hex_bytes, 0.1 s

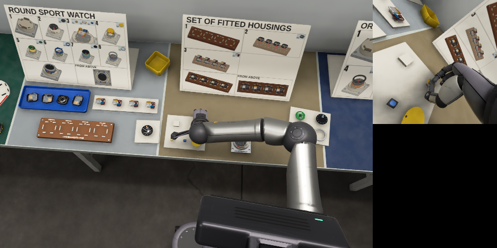R 27 1152 450, 0 100 0, 9 0 100, 5, tips 15 25 91, 15 49 92, 5 38 55, -8 36 48. Base. Camera 1165, -1 93 36, 100 1 0

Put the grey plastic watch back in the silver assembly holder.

800800800800800800EE68007E580E80181980C800800800800800800800800800
